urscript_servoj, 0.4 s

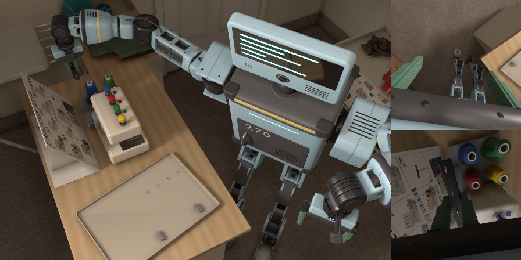R joints 88 105 -67 53 93 -95 73, 161 -837 281, 1 0 -100, -83 55 -1, 18. L joints -6 136 42 115 -49 79 -128, 388 254 406, 1 -1 -100, 7 -100 1, 110. Torso joints 468. Base. Camera 961 176 1430, -54 -30 -79, -50 87 1
servoj([1.5302, 1.8351, -1.1737, 0.9268, 1.6242, -1.6537, 1.2694]) # right
rq_move(214) # right
servoj([-0.1001, 2.3757, 0.7269, 2.0132, -0.8548, 1.3790, -2.2380]) # left
rq_move(0) # left
set_torso([0.468])
set_base([0.000, 0.000, 0.0000])

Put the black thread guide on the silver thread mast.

servoj([1.5325, 1.8359, -1.1918, 0.9280, 1.6338, -1.6410, 1.2696]) # right
rq_move(254) # right
servoj([-0.1004, 2.3768, 0.7274, 2.0129, -0.8544, 1.3789, -2.2375]) # left
set_base([0.000, 0.000, 0.0001])
